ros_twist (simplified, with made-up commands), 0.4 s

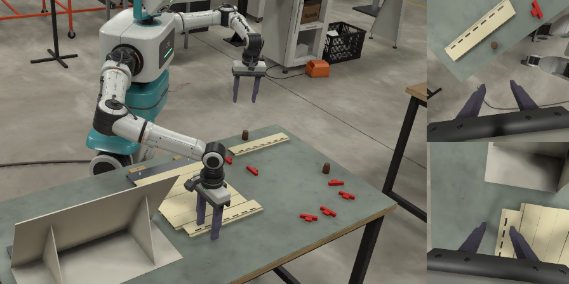R 426 -530 24, 0 1 -100, -71 70 0, 65. L 430 189 127, -3 10 -99, -95 -32 0, 68. Base. Camera 580 -1685 1006, -12 85 -50, 98 18 8

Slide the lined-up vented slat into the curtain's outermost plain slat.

right_twist: {linear: {x: -0.031, y: -0.029, z: 0.000}, angular: {x: 0.00, y: 0.00, z: 0.01}}
right_gripper: {position: 0.065}
left_twist: {linear: {x: 0.000, y: 0.000, z: 0.000}, angular: {x: 0.00, y: 0.00, z: 0.00}}
left_gripper: {position: 0.068}
cmd_vel: {linear: {x: 0.000, y: 0.000}, angular: {z: 0.000}}
